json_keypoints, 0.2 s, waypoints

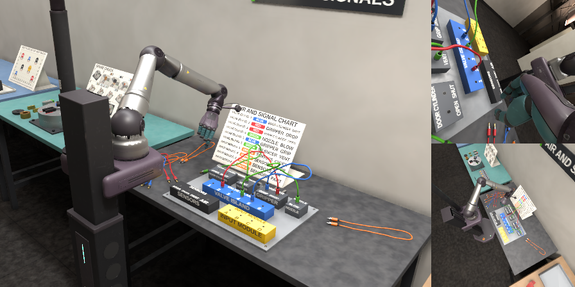R 476 10 995, -23 14 -96, -79 -61 10, 14, tips 15 27 124, 15 68 126, 6 43 74, -10 40 66, -21 40 59. Base. Camera -749 -1127 1726, 69 61 -40, 67 -74 2
{"arm": {"points": [503.8, -7.3, 1110.5, 489.8, 20.0, 993.3, 463.0, -0.8, 996.6], "thumb": [14.8, 26.7, 124.0], "index": [15.3, 68.0, 126.0], "middle": [6.0, 43.5, 74.2], "ring": [-9.8, 40.0, 66.1], "little": [-21.5, 39.5, 59.4]}, "base": [0.0, 0.0, 0.000]}

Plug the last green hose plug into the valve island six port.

{"arm": {"points": [501.0, -8.7, 1111.3, 487.1, 18.5, 994.1, 460.5, -2.4, 997.3], "thumb": [14.7, 26.5, 124.0], "index": [15.7, 68.6, 126.3], "middle": [6.0, 43.5, 73.9], "ring": [-9.8, 40.0, 66.2], "little": [-21.2, 39.7, 58.7]}, "base": [18.7, 11.7, 0.000]}
